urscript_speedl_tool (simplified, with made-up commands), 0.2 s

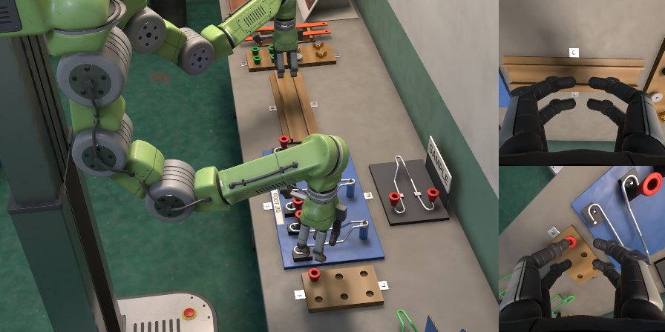R 102 1083 1003, -1 100 1, 49 0 87, 35, tips 18 -26 147, 18 25 147, -18 25 146, -18 -25 146. L 56 1071 1667, 0 100 0, -10 0 100, 16, tips 19 16 130, 18 -16 131, -18 -16 131, -18 16 131. Base. Camera 1179, -3 65 76, 100 4 0

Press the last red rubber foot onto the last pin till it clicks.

right: speedl(in_tool([-0.068, -0.092, 0.034, 0.00, 0.00, 0.00]), a=5)
right: rq_move(181)
right: set_thumb([0.000, 0.000, 0.000])
right: set_index([0.000, 0.000, 0.000])
right: set_middle([0.000, 0.000, 0.000])
right: set_ring([0.000, 0.000, 0.000])
left: speedl(in_tool([-0.002, 0.000, 0.001, 0.00, 0.00, 0.00]), a=5)
left: rq_move(223)
left: set_thumb([0.000, 0.000, 0.000])
left: set_index([0.000, 0.000, 0.000])
left: set_middle([0.000, 0.000, 0.000])
left: set_ring([0.000, 0.000, 0.000])
set_base([0.000, 0.000, 0.00])
